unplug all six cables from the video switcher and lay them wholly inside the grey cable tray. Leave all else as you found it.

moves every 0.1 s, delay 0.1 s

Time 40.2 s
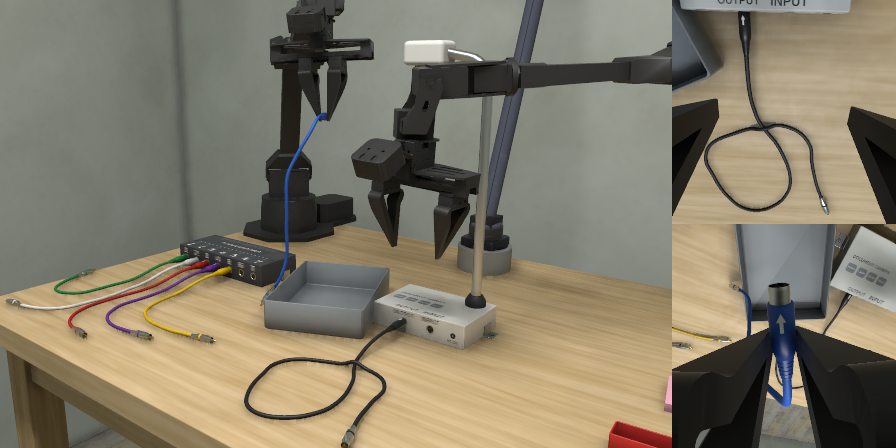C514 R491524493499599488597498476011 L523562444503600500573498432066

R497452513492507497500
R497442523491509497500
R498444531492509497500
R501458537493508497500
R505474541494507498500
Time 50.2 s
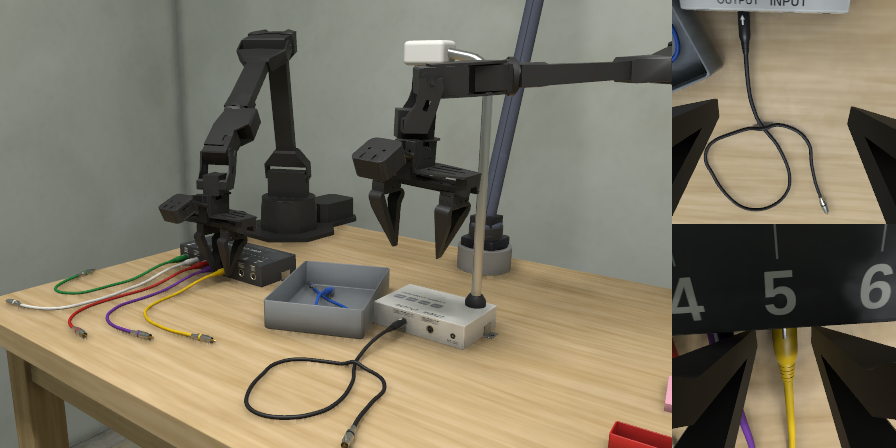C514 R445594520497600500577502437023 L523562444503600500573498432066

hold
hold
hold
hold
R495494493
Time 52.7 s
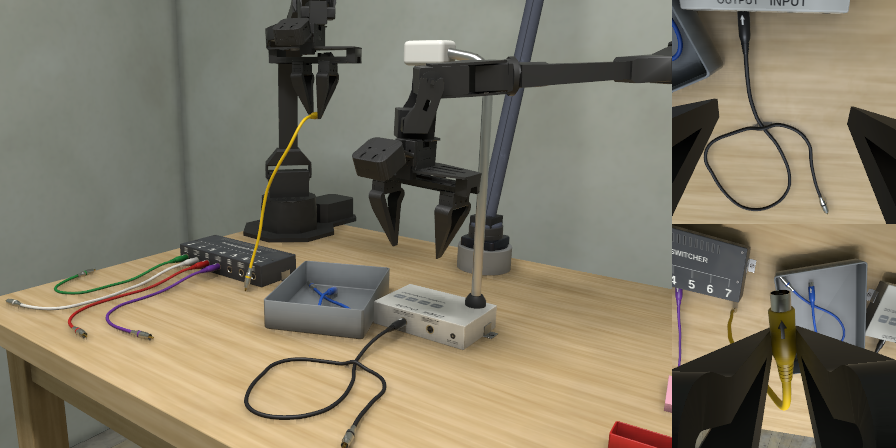C514 R488524518497600499593502463011 L523562444503600500573498432066

R509487501497499499500
hold
hold
hold
hold
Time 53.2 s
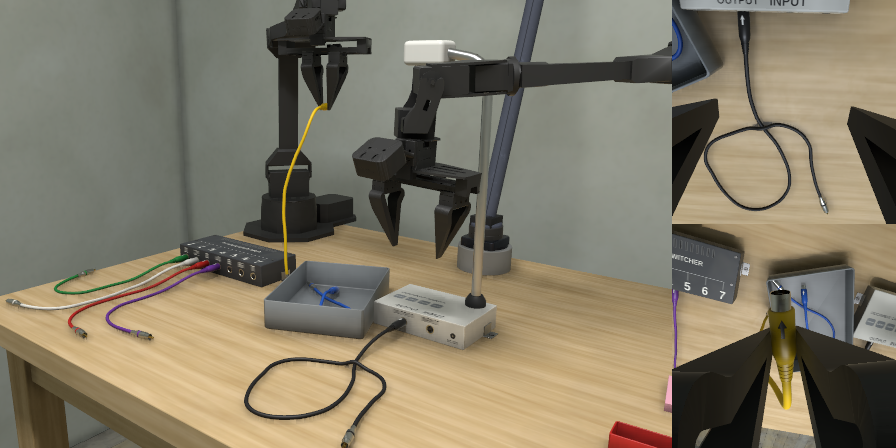C514 R491522518497600498593502464011 L523562444503600500573498432066

hold
hold
hold
hold
hold
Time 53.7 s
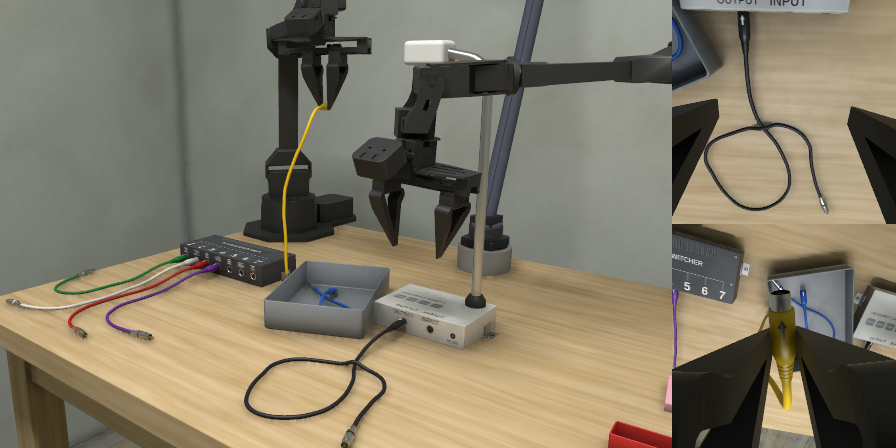C514 R491522518497600498593502464011 L523562444503600500573498432066

hold
hold
hold
hold
hold
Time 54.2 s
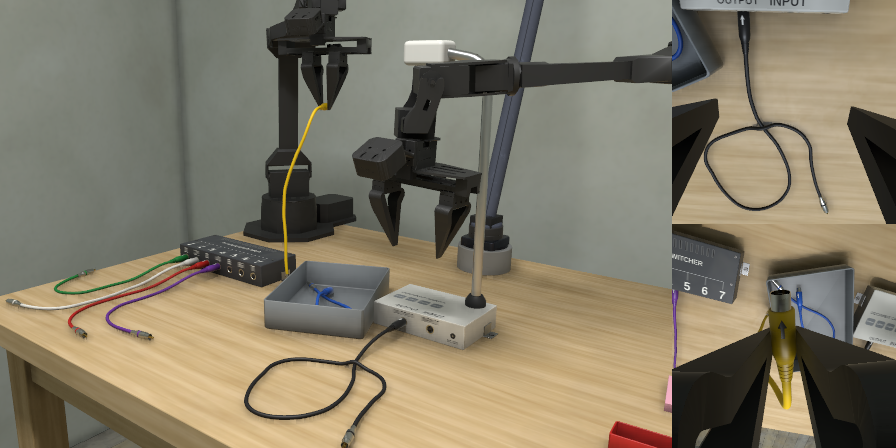C514 R491522518497600498593502464011 L523562444503600500573498432066

hold
hold
R504474505497499499500
R506457509496497499500
R509447513496494500500
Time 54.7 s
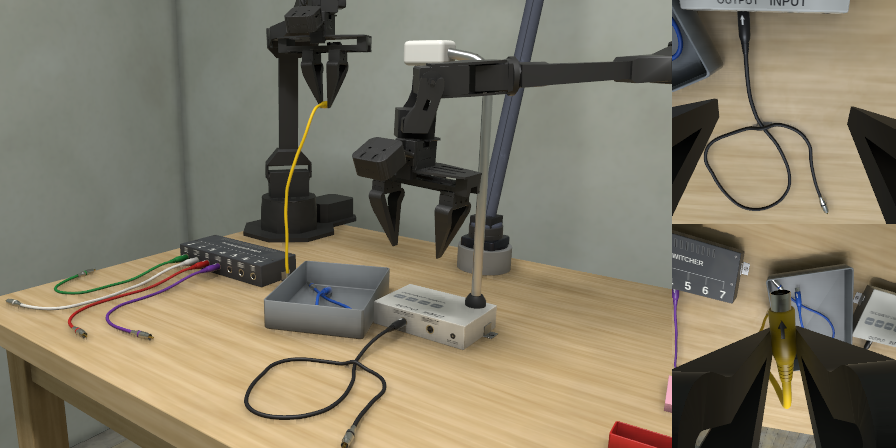C514 R491520519497600498593502464011 L523562444503600500573498432066

R512451514497491500500
R513469512498488500500
R514489508498486500500
R514512503498484500500
R514530499499483500500
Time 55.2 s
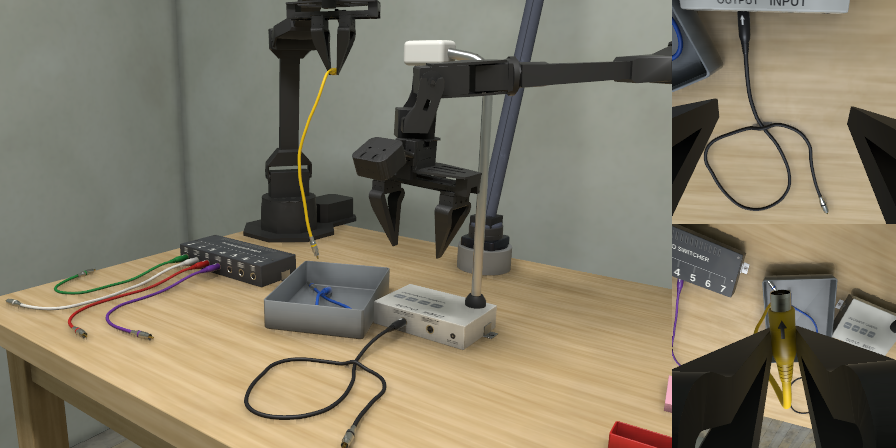C514 R495508522497600497597502476011 L523562444503600500573498432066

R512542495499483500500
R510548492499484500500
R507554488499484500500
R505559485500485500500
R502566481500486500500
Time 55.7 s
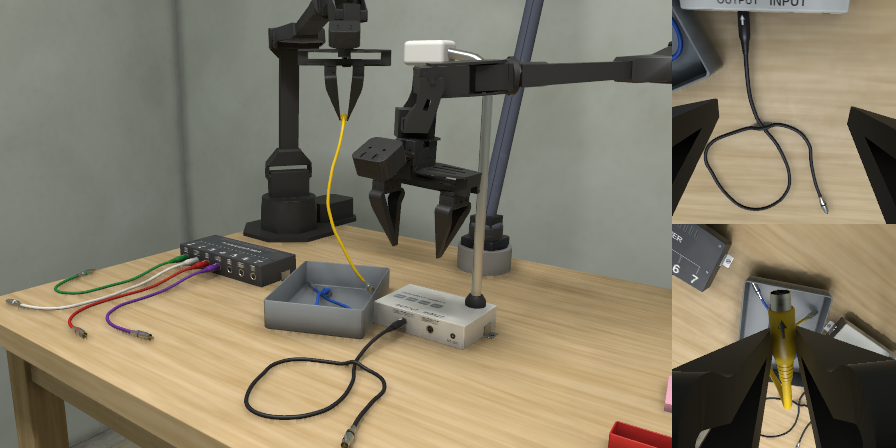C514 R499529518497600499600503498011 L523562444503600500573498432066

R499574477501489500500
R495583474501492500500
R490586472501494500500
R488586472
R486582473
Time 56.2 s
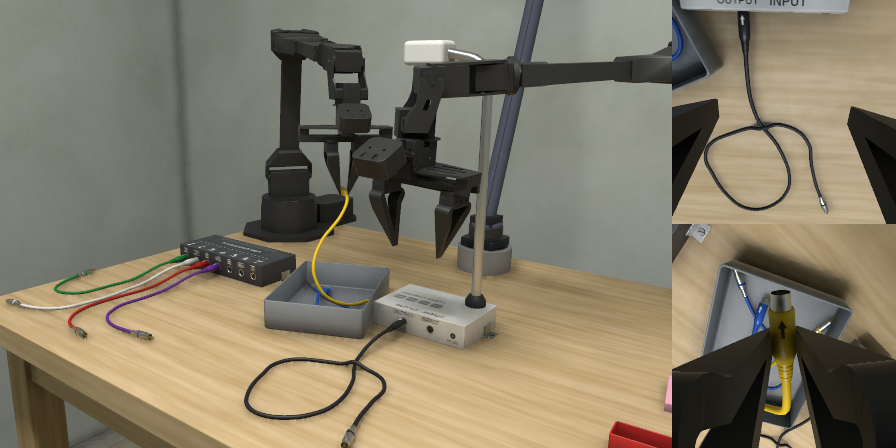C514 R498560509496600501599504513011 L523562444503600500573498432066

R485574476499502499500
R485563479498505499500
R486550483498508499500
R488537487498509500500
R491524491499508500500
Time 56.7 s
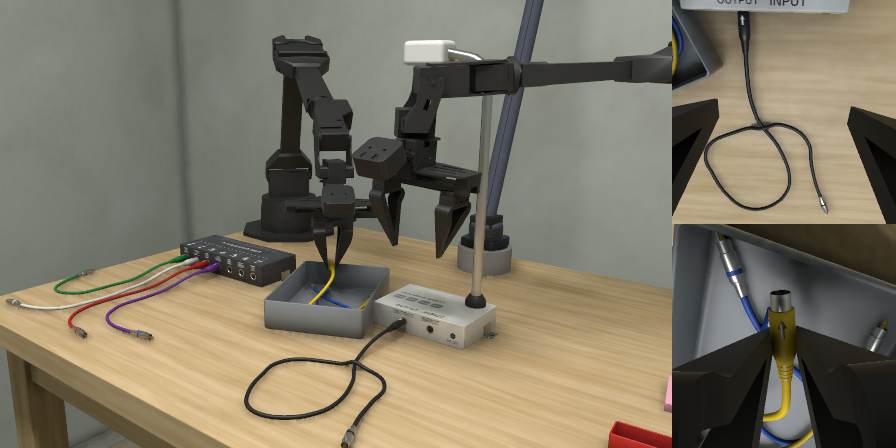C514 R493587501497600501600503509011 L523562444503600500573498432066

R494514494
hold
hold
R498498498
hold
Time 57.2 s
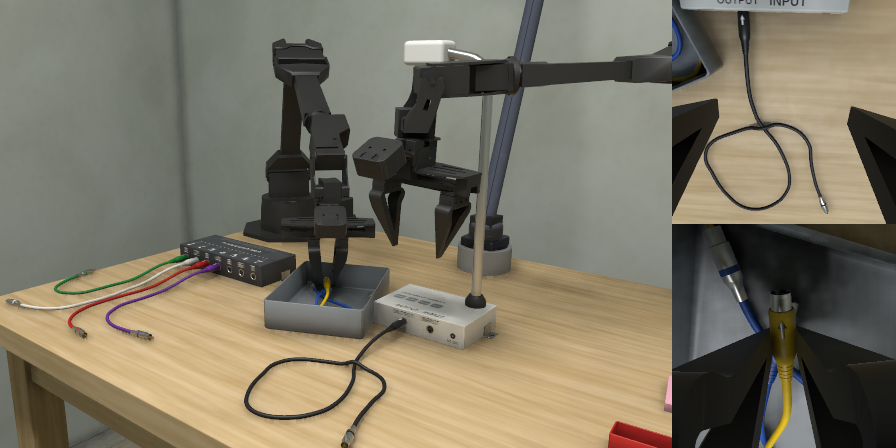C514 R492593500497600501600503504011 L523562444503600500573498432066

R498497499499501500517
hold
hold
hold
R498496498
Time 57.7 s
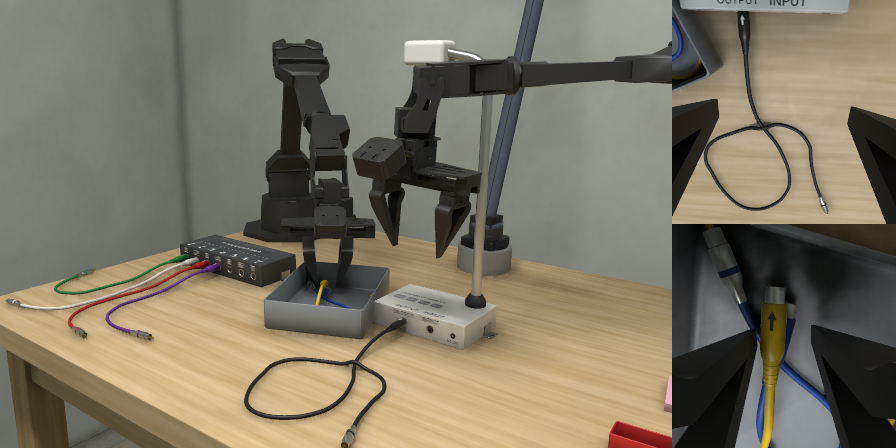C514 R492593500496600501600503504028 L523562444503600500573498432066

hold
hold
R496481499498502500500
R492466501498504500500
R475449509498512499500
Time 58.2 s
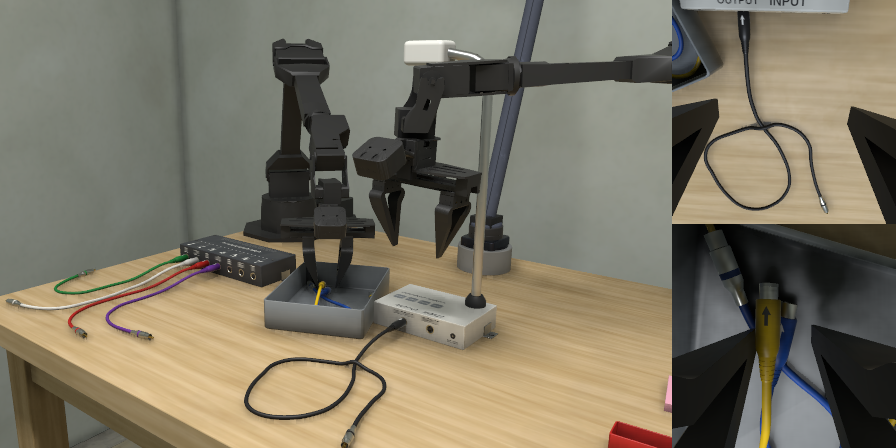C514 R492593500496600502600504504028 L523562444503600500573498432066

R456438517496521499500
R434446526495529499500
R420463534495533500500
R415480538496533500500
R415492540496533500500
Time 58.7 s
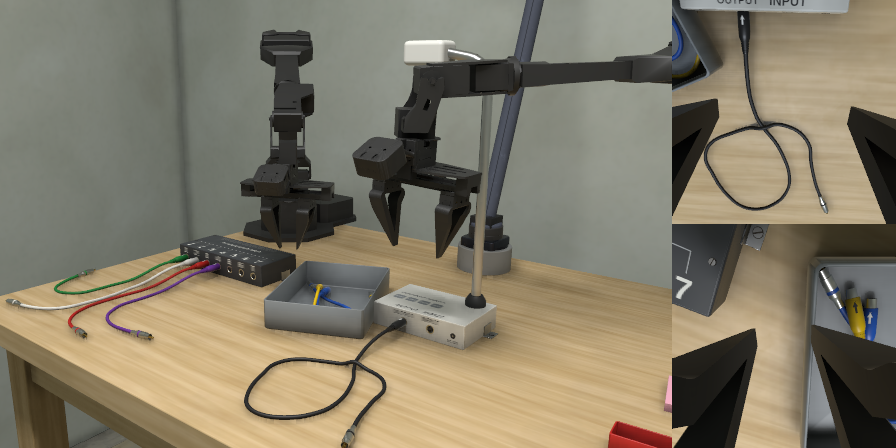C514 R472578510497600502597503474028 L523562444503600500573498432066

R418502539496532500500
R425510536496530501500
R443515527497522501500
R462515517497514501500
R481509507
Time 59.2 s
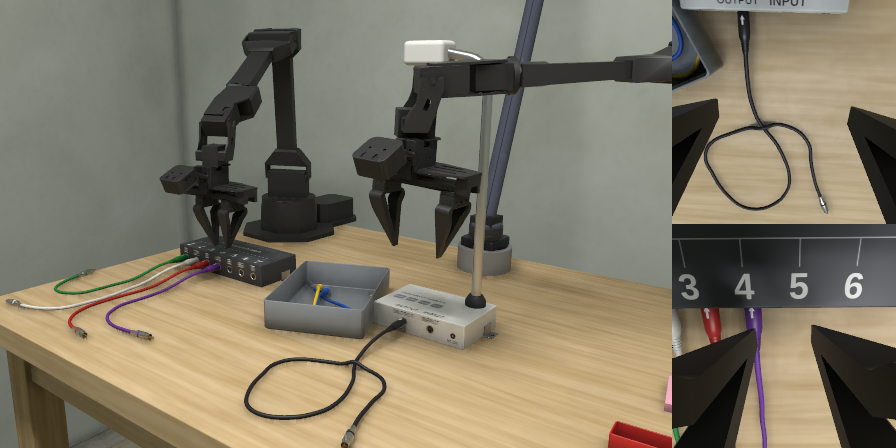C514 R444583524497600502580503440028 L523562444503600500573498432066

hold
hold
R498499500
R497501500
R496513500
R495526500
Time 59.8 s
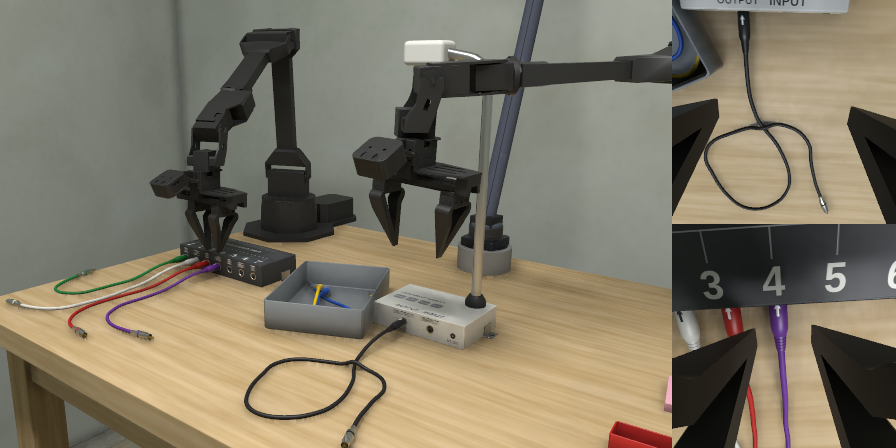C514 R441585525497600500578503437028 L523562444503600500573498432066

R495530500
R495526501499500501472
R496516500
hold
R497502500
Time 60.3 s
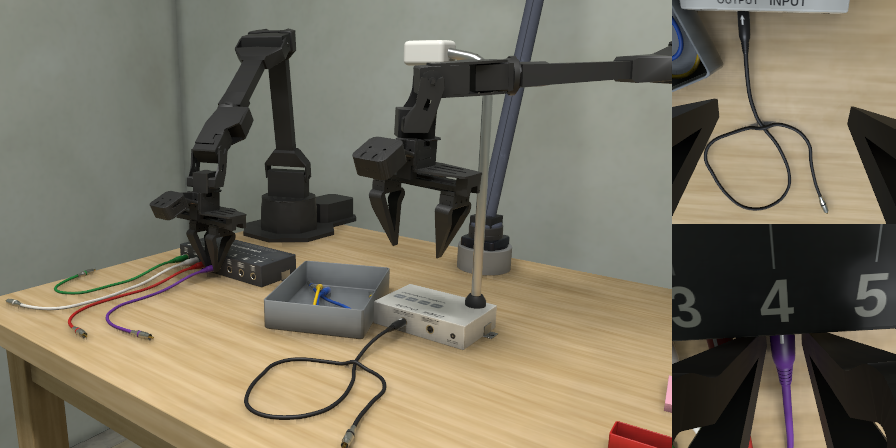C514 R440594526497600500578503437018 L523562444503600500573498432066

hold
hold
R497500500500501500500
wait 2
R494495493
R491491487
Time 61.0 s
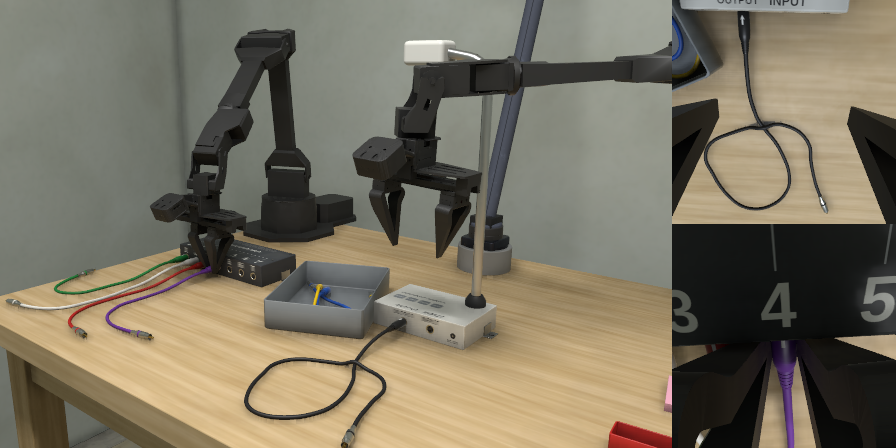C514 R440595526497600500578503437011 L523562444503600500573498432066

R487490482
R483490476
R478487470
R474481465493500503500
R476463465493498503500
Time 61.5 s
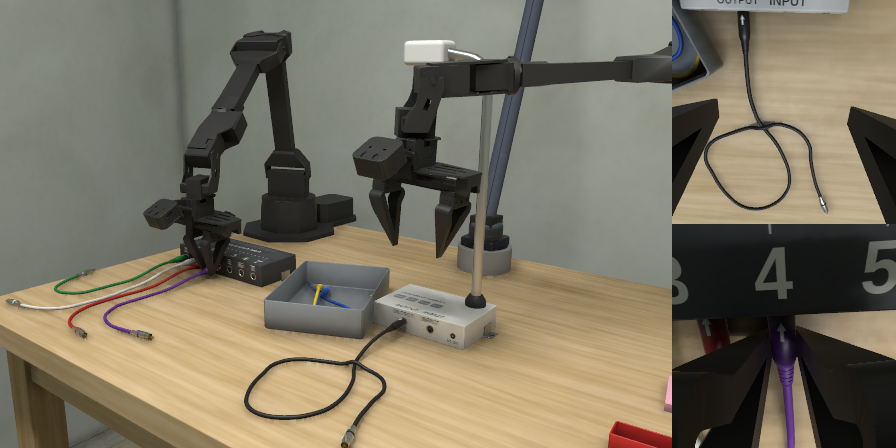C514 R438595522498600505578504437011 L523562444503600500573498432066

R486449475496495501500
R496433480498492501500
R506420484497490501500
R523410489496487501500
R541406494495484501500
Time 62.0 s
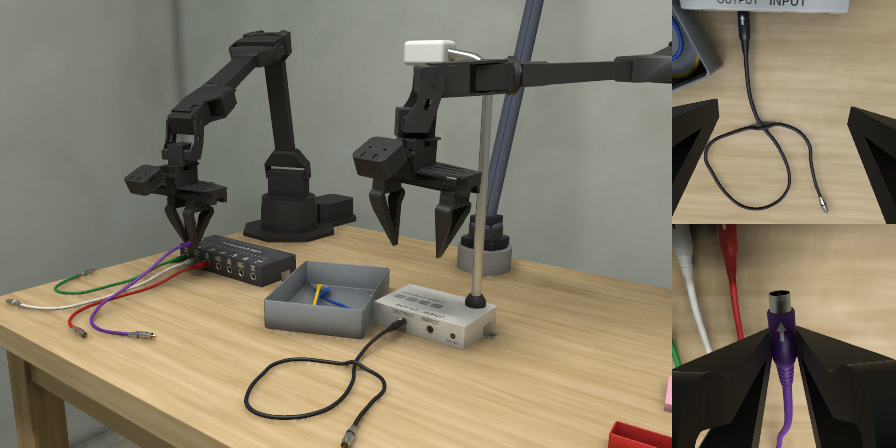C514 R434578515498600504582504443011 L523562444503600500573498432066

R559405497495482501500
R570405499495481501500
R576408502494481501500
R578413505494481500500
R576421507494483500500
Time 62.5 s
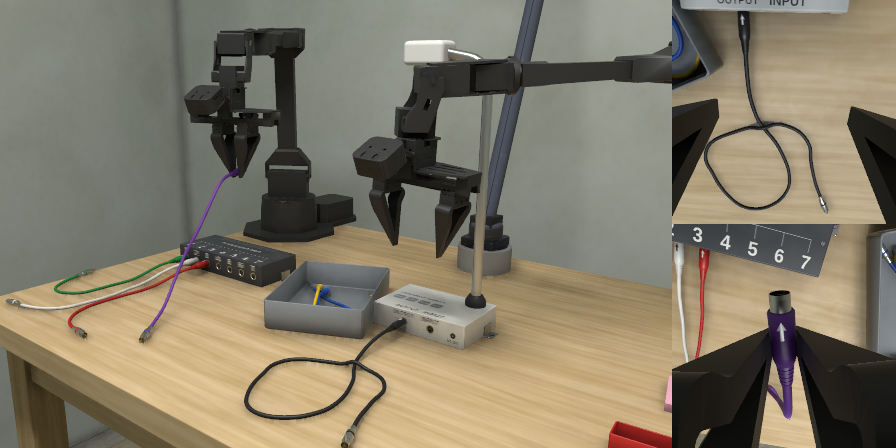C514 R457547515497600502593504464011 L523561444503600500573498432066

R572429507494484500500
R562441507495487500500
R551452506495489500500
R536465505496493500500
R524476502497495500500
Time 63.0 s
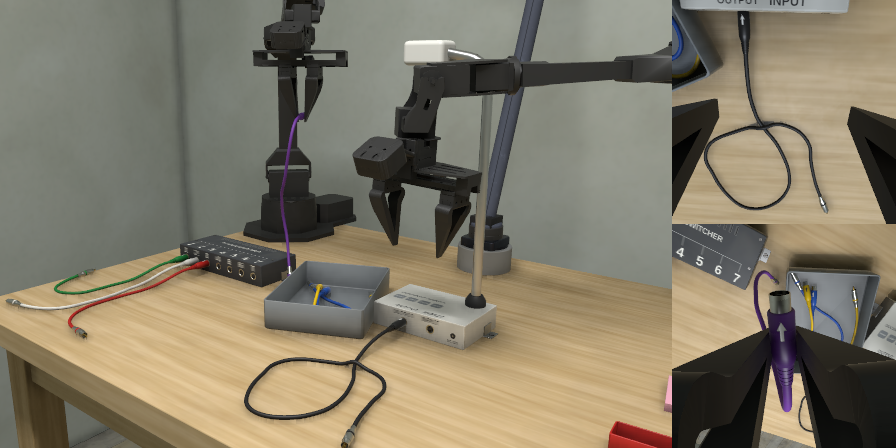C514 R482525517497600499598503483011 L523561444503600500573498432066

R514484501
R507488500
hold
hold
hold
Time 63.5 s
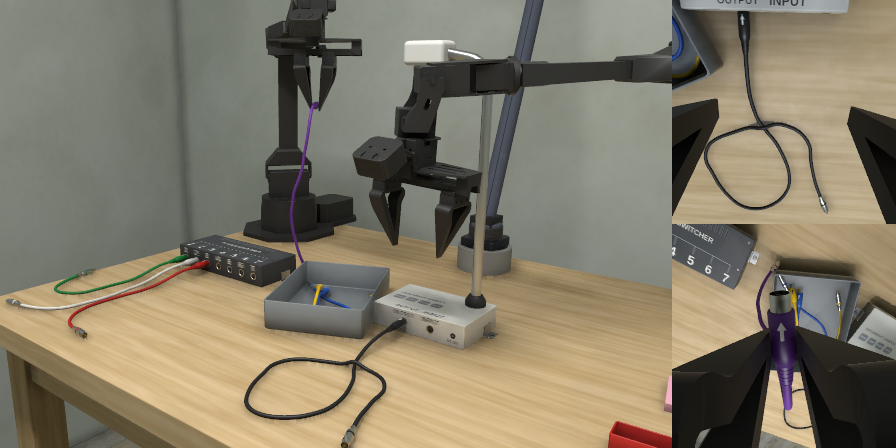C514 R487522518497600499599503486011 L523561444503600500573498432066

hold
hold
hold
hold
hold
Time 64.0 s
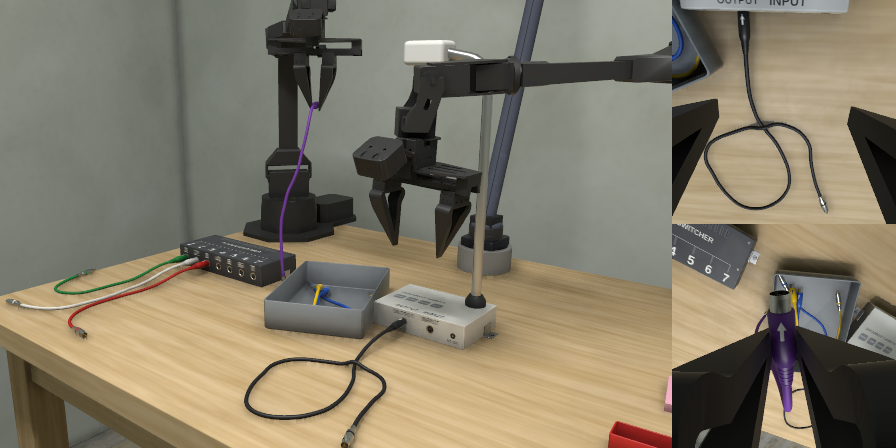C514 R487522518497600499599503486011 L523561444503600500573498432066

hold
hold
hold
hold
hold
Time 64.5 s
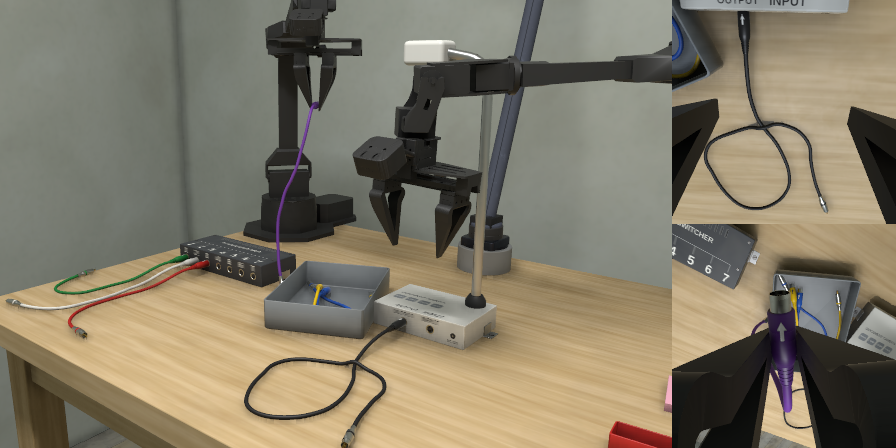C514 R487522518497600498599503486011 L523561444503600500573498432066

hold
hold
hold
hold
hold
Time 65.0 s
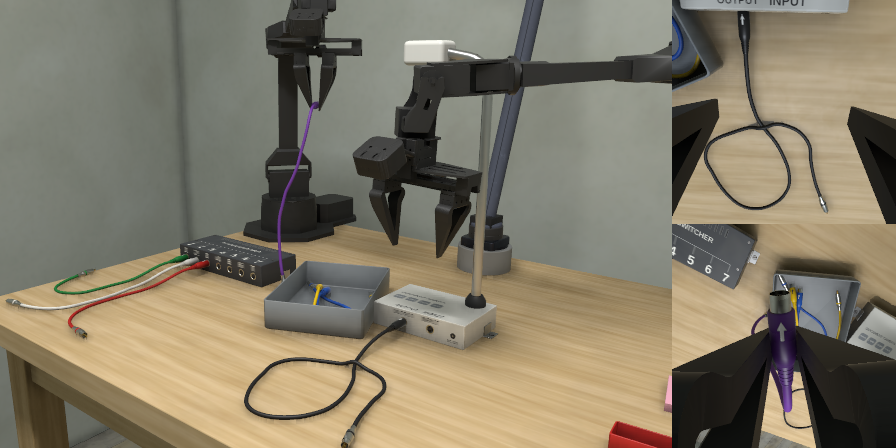C514 R487522518497600498599503486011 L523561444503600500573498432066

hold
hold
hold
hold
hold
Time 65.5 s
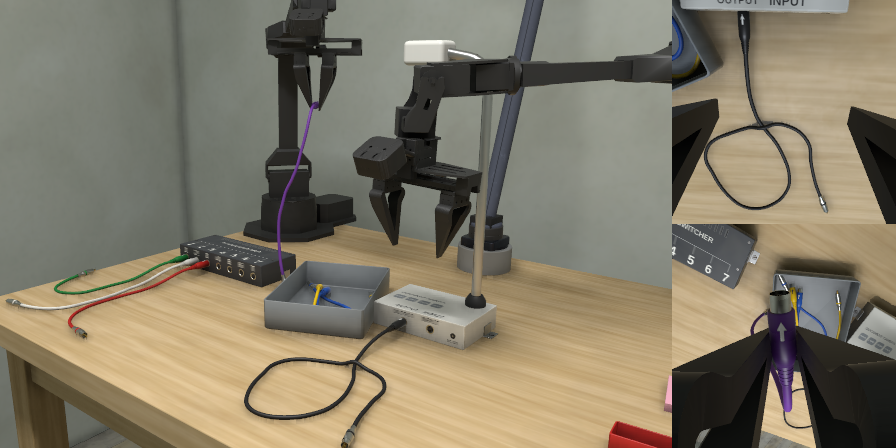C514 R487522518497600498599503486011 L523561444503600500573498432066

hold
hold
hold
hold
hold
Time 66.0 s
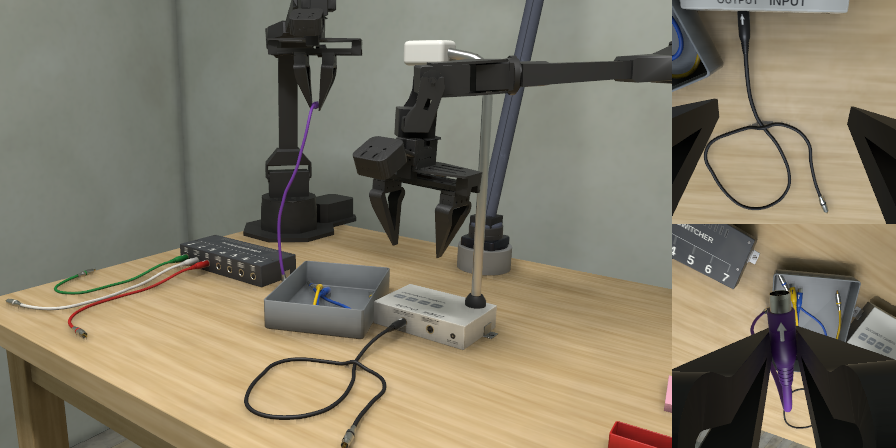C514 R487522518497600498599503486011 L523561444503600500573498432066

hold
hold
hold
hold
hold
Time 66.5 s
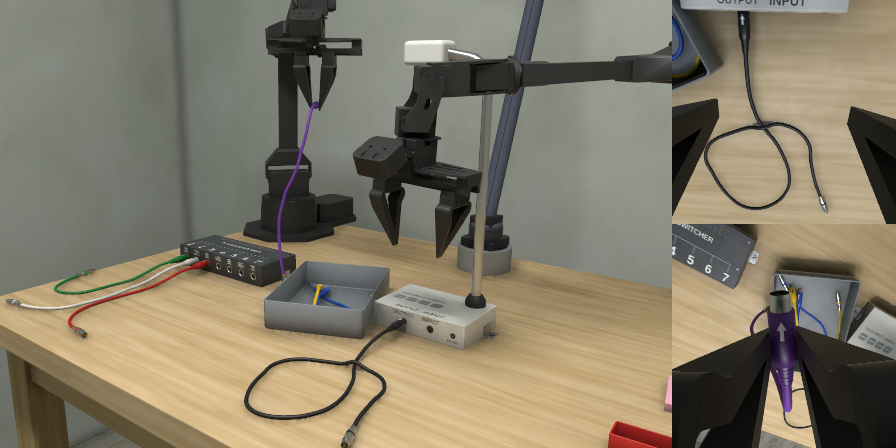C514 R487522518497600498599503486011 L523561444503600500573498432066

hold
hold
hold
hold
hold
